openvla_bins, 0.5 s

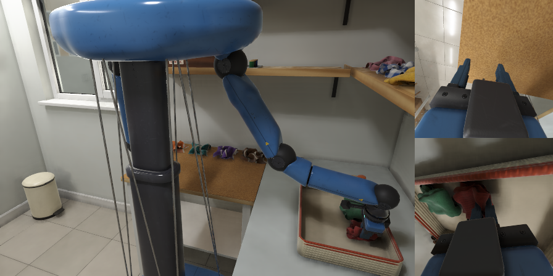R 567 343 900, 15 74 66, -30 66 -68, 11. L -343 46 1493, 2 94 34, 97 6 -23, 60. Base. Camera 1460, -2 -94 -35

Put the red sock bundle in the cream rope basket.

126 129 122 115 126 133 119 128 128 128 128 128 128 163 128 128 128
